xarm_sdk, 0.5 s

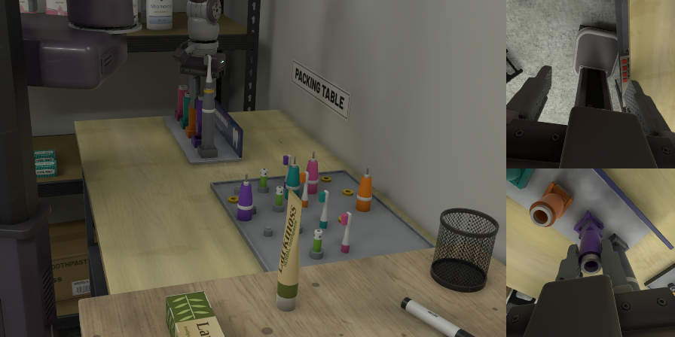R 349 -335 116, 0 0 -100, -30 -95 0, 28. L 335 103 326, 0 0 -100, 0 -100 0, 94. Base. Camera -1050 -503 549, 92 3 -39, 5 -100 5
right.set_servo_cartesian([349.0, -335.0, 115.8, 179.8, 0.0, -17.7])
right.set_gripper_position(249)
left.set_servo_cartesian([335.2, 102.8, 326.3, -179.9, 0.1, 0.0])
left.set_gripper_position(850)
base.move(0.0, 0.0, 0.0)

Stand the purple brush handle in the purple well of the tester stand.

right.set_servo_cartesian([349.3, -332.6, 111.8, 179.8, -0.2, -17.2])
right.set_gripper_position(0)
left.set_servo_cartesian([335.0, 103.2, 326.3, -179.9, 0.1, 0.0])
base.move(0.1, 0.1, 0.0)
